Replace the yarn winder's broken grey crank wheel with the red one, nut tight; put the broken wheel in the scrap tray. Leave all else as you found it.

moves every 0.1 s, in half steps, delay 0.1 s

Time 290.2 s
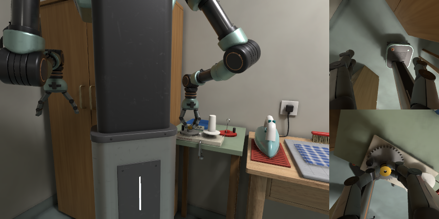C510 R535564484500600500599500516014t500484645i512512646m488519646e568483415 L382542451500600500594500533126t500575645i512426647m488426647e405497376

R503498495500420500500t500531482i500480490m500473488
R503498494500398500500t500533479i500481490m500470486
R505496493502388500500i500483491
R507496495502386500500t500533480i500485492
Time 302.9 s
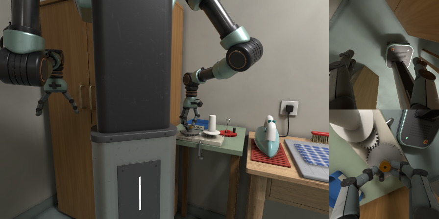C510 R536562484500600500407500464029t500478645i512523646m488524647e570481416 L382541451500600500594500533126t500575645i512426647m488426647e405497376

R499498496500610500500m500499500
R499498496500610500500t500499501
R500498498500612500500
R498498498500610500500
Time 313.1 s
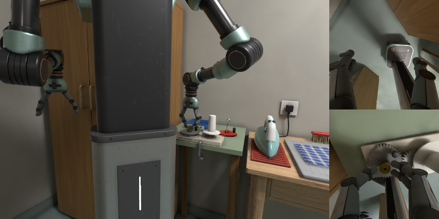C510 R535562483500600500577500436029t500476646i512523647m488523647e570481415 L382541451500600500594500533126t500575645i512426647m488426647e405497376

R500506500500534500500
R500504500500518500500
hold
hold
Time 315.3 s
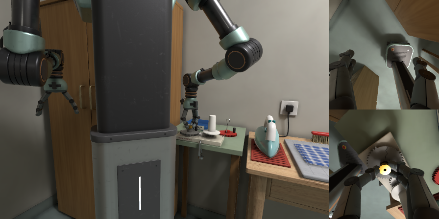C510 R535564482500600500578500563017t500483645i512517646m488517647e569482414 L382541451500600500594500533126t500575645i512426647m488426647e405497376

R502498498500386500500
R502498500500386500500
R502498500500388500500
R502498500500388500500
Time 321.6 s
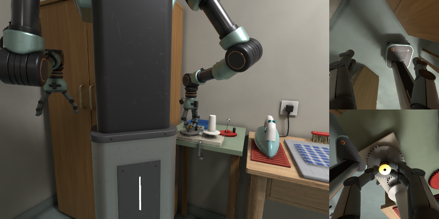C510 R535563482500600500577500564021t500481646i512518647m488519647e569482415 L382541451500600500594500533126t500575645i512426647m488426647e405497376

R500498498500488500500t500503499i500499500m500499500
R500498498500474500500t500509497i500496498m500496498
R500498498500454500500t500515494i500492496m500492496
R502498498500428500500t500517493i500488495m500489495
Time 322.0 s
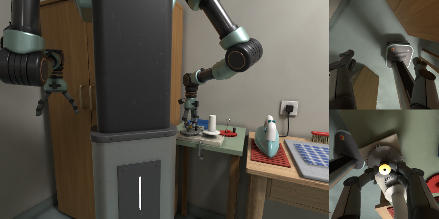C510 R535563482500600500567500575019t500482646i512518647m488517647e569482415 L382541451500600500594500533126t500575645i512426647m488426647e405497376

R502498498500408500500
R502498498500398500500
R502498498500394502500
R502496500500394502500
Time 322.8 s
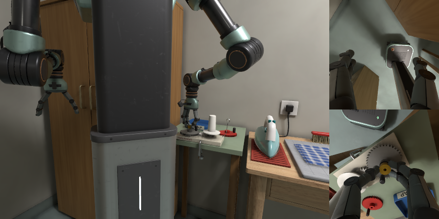C510 R536563482500600500428500570017t500483645i512517646m488517646e570481415 L382541451500600500594500533126t500575645i512426647m488426647e405497376

R500498500502394500500
R500496500502392500500
R500496500500394500500
R498496500500396500500
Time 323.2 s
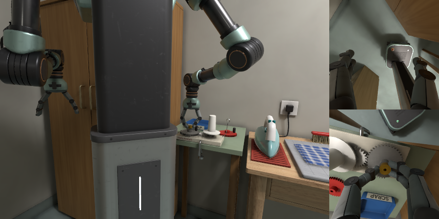C510 R536563483500600500400500501017t500483645i512517646m488517646e570481415 L382541451500600500594500533126t500575645i512426647m488426647e405497376

R498496500500394500500
R498496498500394500500
R498496498502392500500
R498498498502392500500
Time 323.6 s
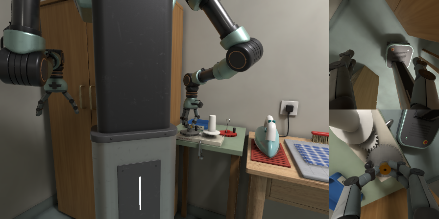C510 R536563483500600500429500430017t500483645i512517646m488517646e570481415 L382541451500600500594500533126t500575645i512426647m488426647e405497376

R498498498500396500500
R498496498500394500500
R498496498500396500500
R499496496500416500500
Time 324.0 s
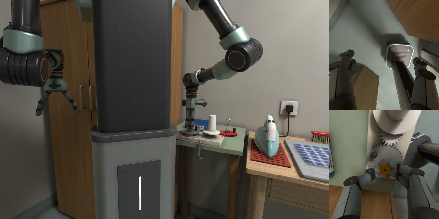C510 R535563483500600500487500401017t500483645i512517646m488517646e570481415 L382541451500600500594500533126t500575645i512426647m488426647e405497376

R499498496502438500500
R500494498502466500500
R500488498
R500480498
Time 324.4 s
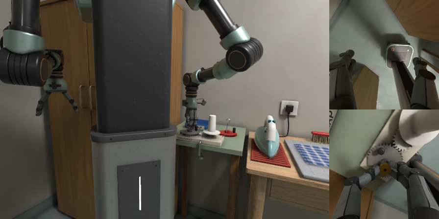C510 R535562483500600500525500403017t500483645i512517646m488517646e570481415 L382541451500600500594500533126t500575645i512426647m488426647e405497376

R500474498
R500482498
R500492498
hold
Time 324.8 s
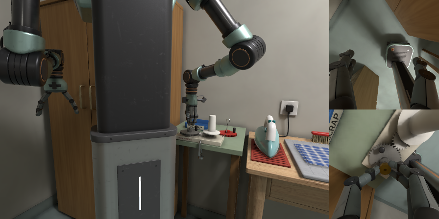C510 R535559483500600500525500403017t500483645i512517646m488517646e573479416 L382541451500600500594500533126t500575645i512426647m488426647e405497376

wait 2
R496480513500514500500
R492466533500532500500
R487470566500558500500
R480484590498580500500
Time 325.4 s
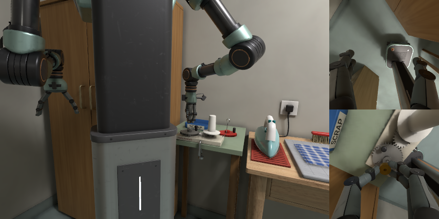C510 R535555486500600501514501401017t500483645i512517646m488517646e573479419 L382541451500600500594500533126t500575645i512426647m488426647e405497376

R476498602500594500500
R475514600500600500500
R482546577500598500500
R487574554500594500500
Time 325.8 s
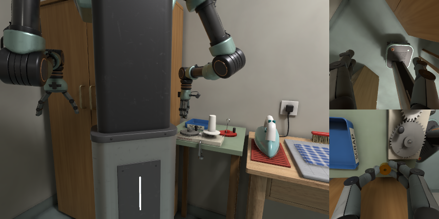C510 R530557509500600500443499418017t500483645i512517646m488517646e556490437 L382542451500600500594500533126t500575645i512426647m488426647e405497376

R492584529502578500500
R496578513502558498500
R500558502502534498500
R500534498502514500500
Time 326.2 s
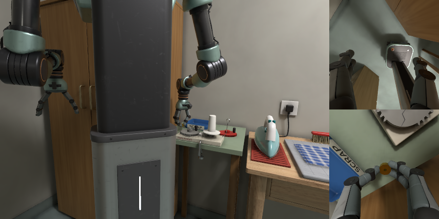C510 R529572515500600500411500454017t500483645i512517646m488517646e547493441 L382541451500600500594500533126t500575645i512426647m488426647e405497376

R502514498
R500502498
hold
hold
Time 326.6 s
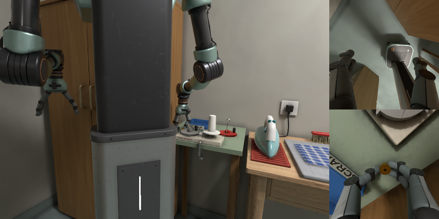C510 R529577515500600500408500460017t500483645i512517646m488517646e545493442 L382541451500600500594500533126t500575645i512426647m488426647e405497376

R500498498500496500500t500508497i500494498m500494498
R500498498500494500500t500499500i500499500m500499500
R500498498500494500500t500498500i500502500m500501500
R500496498500494500500t500498500i500503500m500503500
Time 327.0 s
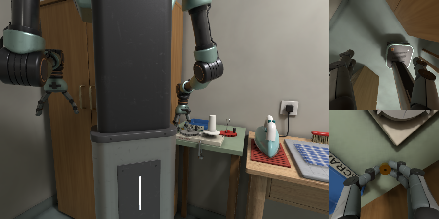C510 R528577515500600500409500458018t500482645i512517646m488517646e545493442 L382541451500600500594500533126t500575645i512426647m488426647e405497376

R500484498t500497500i500504500m500504500
R502466498500496500500t500492500i500508500m500509500
R503440492500486500500m500507500
R505422481500474500500
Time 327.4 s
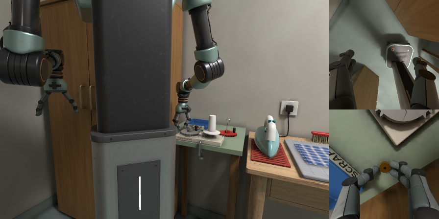C510 R528574515500600500411500454027t500478646i512522647m488522646e547493441 L382542451500600500594500533126t500575645i512426647m488426647e405497376

R508420458500462500500
R513434436500456500500t500499500
R519458415500450500500
R523484402500450500500
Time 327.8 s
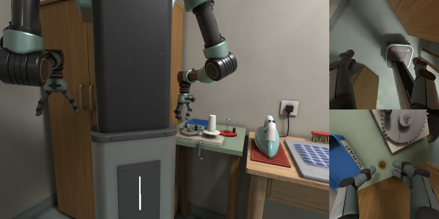C510 R531557506500600501428501431037t500472646i512527647m488527646e562487430 L382542451500600500594500533126t500575645i512426647m488426647e405497376

R522504396498452500500
R519518406498458500500
R515538433500470500500
R508552467500484500500
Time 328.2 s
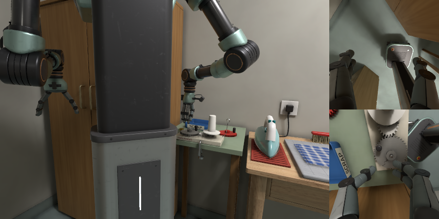C510 R535559485500600500455500411037t500472646i512527647m488527646e571481416 L382541451500600500594500533126t500575645i512426647m488426647e405497376

R502548488
R499532496500498500500
R500514498
hold
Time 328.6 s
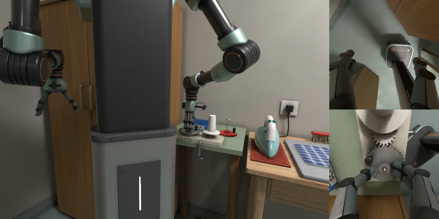C510 R536568483500600500459500409037t500472646i512527647m488527646e566483414 L382541451500600500594500533126t500575645i512426647m488426647e405497376

hold
Rt500505500i500496500m500496500
Ri500495500
Rt500505500m500495500
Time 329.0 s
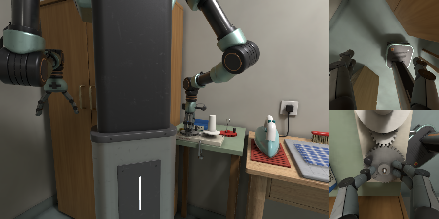C510 R536568483500600500459500409034t500474646i512525646m488525646e566484414 L382541451500600500594500533126t500575645i512426647m488426647e405497376

Rt500505500i500495500m500496500
Rt500505500i500495500m500496500
Rt500505500m500496500
Rt500501500i500495500m500496500
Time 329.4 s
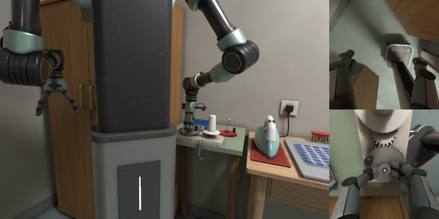C510 R536568483500600500459500409024t500479646i512520646m488521646e566484414 L382541451500600500594500533126t500575645i512426647m488426647e405497376

Ri500495500m500496500
Rt500502499i500499500m500499500
Rt500508498i500497499m500497499
Rt500513496i500494498m500494498
Rt500515494i500491496m500491496
R500498498m500491497
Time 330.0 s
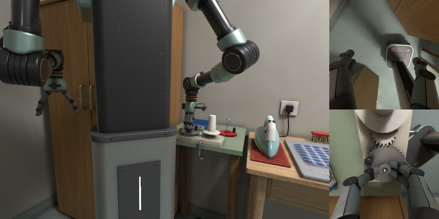C510 R536568483500600500459500409019t500481646i512518647m488518646e566484414 L382541451500600500594500533126t500575645i512426647m488426647e405497376

R500488498t500514495i500490497m500490497
R500474498i500490497
R500452498
R503436506
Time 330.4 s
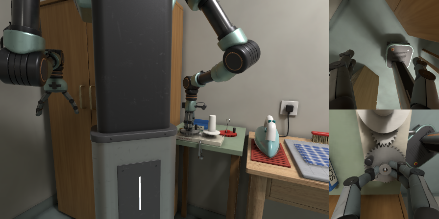C510 R536565483500600500459500409019t500482645i512517647m488518646e570481415 L382541451500600500594500533126t500575645i512426647m488426647e405497376

R515440538
R530456573
R541480593
R544496601
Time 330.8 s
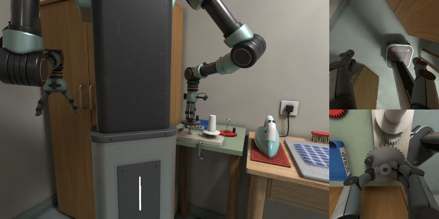C510 R539555491500600501459501409018t500482645i512517647m488518647e576477423 L382541451500600500594500533126t500575645i512426647m488426647e405497376

R545504605
R542504601
R542504599
R542504599
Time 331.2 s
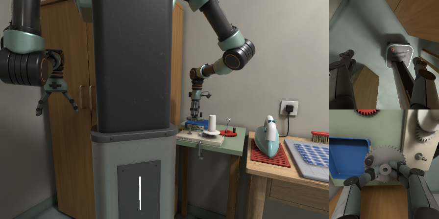C510 R550556515500600500459500409018t500482645i512517647m488518647e571479443 L382541451500600500594500533126t500575645i512426647m488426647e405497376

R542510599
R539516594
R529524565
R515530536
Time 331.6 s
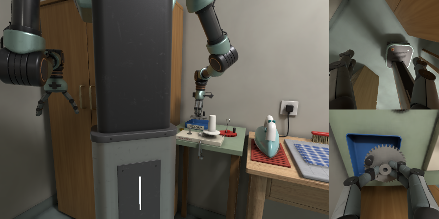C510 R558559536500600500459499409018t500482645i512517647m488518647e560480460 L382541451500600500594500533126t500575645i512426647m488426647e405497376

R506520513
hold
hold
hold
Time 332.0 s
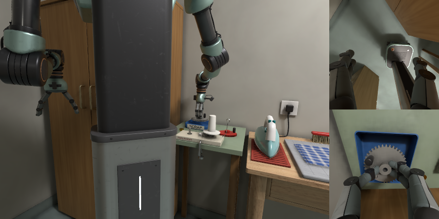C510 R560562539500600500459500409018t500482645i512517647m488518647e558480463 L382541451500600500594500533126t500575645i512426647m488426647e405497376

hold
R500498498
hold
hold
hold
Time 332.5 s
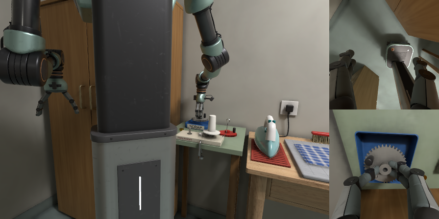C510 R560562539500600500459500409018t500482645i512517647m488518647e558480463 L382541451500600500594500533126t500575645i512426647m488426647e405497376

hold
R499496496
hold
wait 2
R500514498
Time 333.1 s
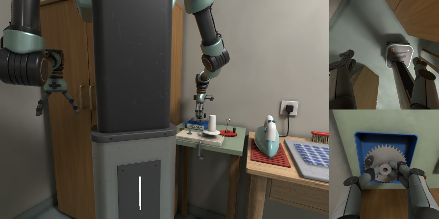C510 R560562539500600500459500409018t500482645i512517647m488518647e558480462 L382541451500600500594500533126t500575645i512426647m488426647e405497376

R500530498
R497540496
R498538498
R500530498
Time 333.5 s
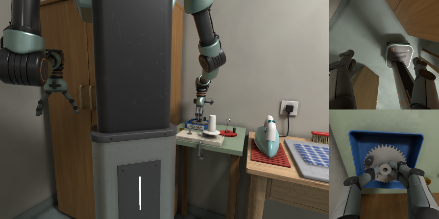C510 R560569538500600500459500409018t500482645i512517647m488518647e555481464 L382541451500600500594500533126t500575645i512426647m488426647e405497376

R498518498
R500508498
R500500498
hold
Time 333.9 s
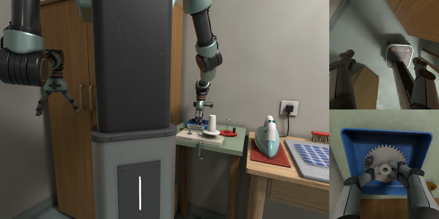C510 R560573539500600500459500409018t500482645i512517647m488518647e551480467 L382541451500600500594500533126t500575645i512426647m488426647e405497376

Rt500512495i500489496m500489496
Rt500509497i500492497m500491497
R500498498500498500500t500503499i500497499m500497499
R500498498500494500500t500499500i500501500m500501500
R500496498500492500500t500498500i500502500m500503500
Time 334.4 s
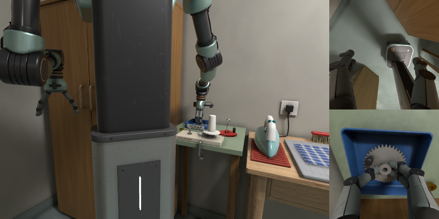C510 R560573539500600500460500408020t500481646i512518647m488518647e551480467 L382541451500600500594500533126t500575645i512426647m488426647e405497376

R500494498500494500500t500497500i500504500m500504500
R500480498t500496500i500504500m500504500
R499462496t500492500i500507500m500506500
R507434489500498500500t500494500i500506500m500505500
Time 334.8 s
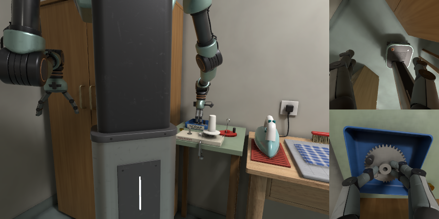C510 R560571539500600500463500407028t500477646i512522647m488522647e554481465 L382542451500600500594500533126t500575645i512426647m488426647e405497376

R515414480
R536424457500496500500
R553448432500496502500
R565480418500494502500
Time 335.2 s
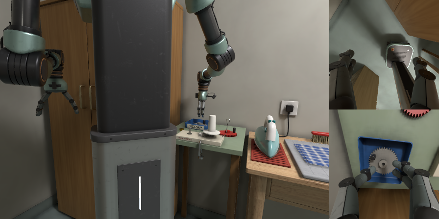C510 R564557535501600500465501406037t500472646i512527647m488527647e565478457 L382542451500600500594500533126t500575645i512426647m488426647e405497376

R571500414
R571510414498496500500
R569512416498494500500
R569518416
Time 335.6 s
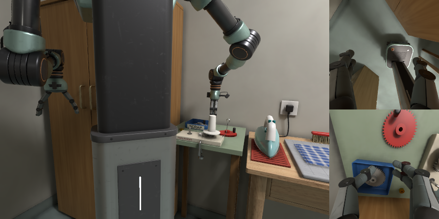C510 R580556515500600500469500405037t500472646i512527647m488527647e587462442 L382541451500600500594500533126t500575645i512426647m488426647e405497376

R566526420500496500500
R547532443
R526536466
R508524485
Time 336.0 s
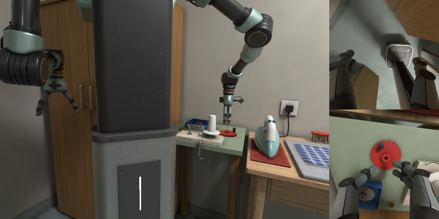C510 R592563501500600500471500404037t500472646i512527647m488527647e591457437 L382541451500600500594500534126t500575645i512426647m488426647e405497376

hold
hold
hold
hold
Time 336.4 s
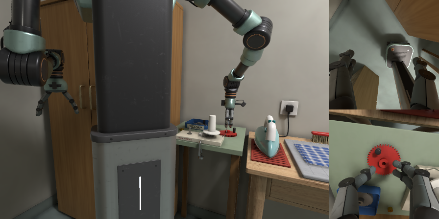C510 R592565500500600500471500404037t500472646i512527647m488527647e590458436 L382541451500600500594500533126t500575645i512426647m488426647e405497376

R500512500
R500528500
R498536500
R498532502
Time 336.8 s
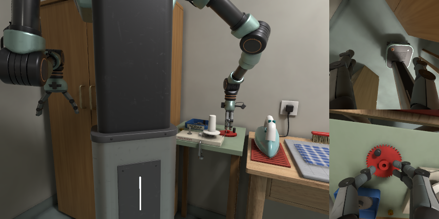C510 R592570500500600500471500404037t500472646i512527647m488527647e587464436 L382541451500600500594500533126t500575645i512426647m488426647e405497376

R496526501
R496516501
R498506498
hold
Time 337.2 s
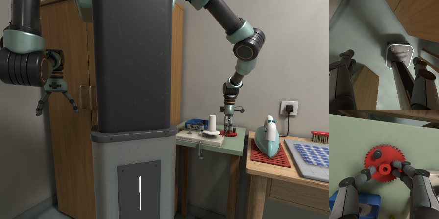C510 R592574501500600500471500404037t500472646i512527647m488527647e583469437 L382541451500600500594500533126t500575645i512426647m488426647e405497376

hold
hold
R500498498
Rt500500499
hold
R500498498
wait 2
Rt500504501i500495500m500495500
hold
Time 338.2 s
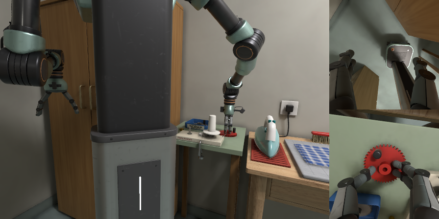C510 R592574501500600500471500404037t500472645i512527647m488527647e583469437 L382541451500600500594500533126t500575645i512426647m488426647e405497376

Rt500504500i500495500m500495500
Rt500505500i500495500m500495500
Rt500506500i500495500m500495500
Ri500495500m500495500
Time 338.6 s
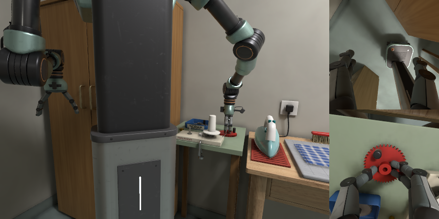C510 R592574501500600500471500404028t500477645i512522647m488521647e583469437 L382541451500600500594500533126t500575645i512426647m488426647e405497376

Rt500505500i500495500m500495500
Rt500505500i500499500m500499500
Rt500505498i500497499m500497499
Rt500509496i500493497m500493497
Rt500513495i500489496m500489496
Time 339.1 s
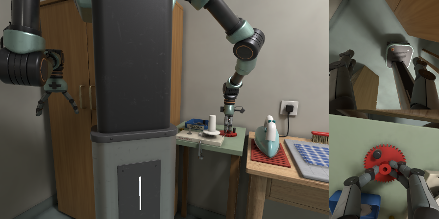C510 R592574501500600500471500404019t500482646i512519647m488518647e583469437 L382541451500600500594500533126t500575645i512426647m488426647e405497376

Rt500512495
R500490498t500512495i500489496
R500478498
R498454498502498500500
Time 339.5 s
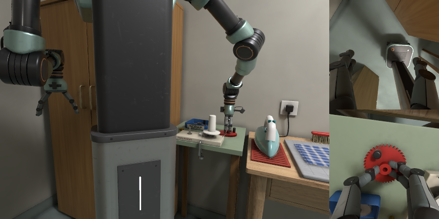C510 R592574501500600500471500404017t500483645i512517646m488517646e584467437 L382541451500600500594500533126t500575645i512426647m488426647e405497376

R495430497i500490497
R485418494
R470422488500498500500
R455430484
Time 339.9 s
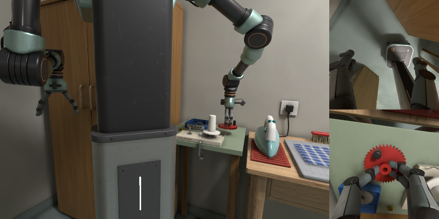C510 R590560500501600501472501404017t500483645i512517646m488517646e595448439 L382541451500600500594500533126t500575645i512426647m488426647e405497376

R432450477498496502500
R411472470
R400486465498496502500
R400494465
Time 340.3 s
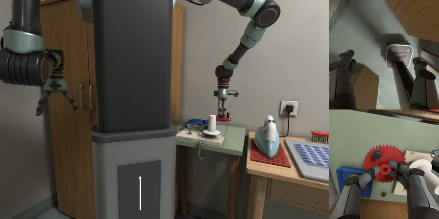C510 R575551495500600500474500403017t500483645i512517646m488517646e598436444 L382542451500600500594500533126t500575645i512426647m488426647e405497376

R400498465500496500500
R400498465500496500500
R398498466500496500500
R403502469
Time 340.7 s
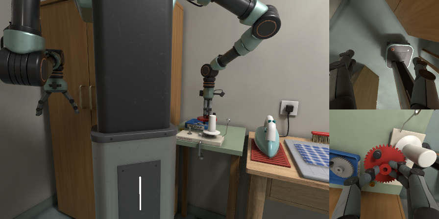C510 R554551488500600500477500403017t500483645i512517646m488517646e592456430 L382541451500600500594500533126t500575645i512426647m488426647e405497376

R409514472500498500500
R426524476
R453530482500498500500
R481528491
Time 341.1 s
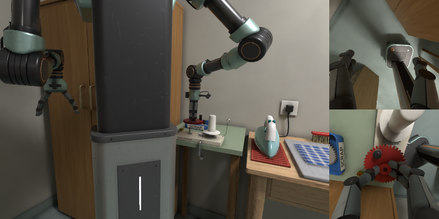C510 R537555483500600500478500402017t500483645i512517646m488517646e576477417 L382541451500600500594500533126t500575645i512426647m488426647e405497376

R495518497
hold
R502500500
hold
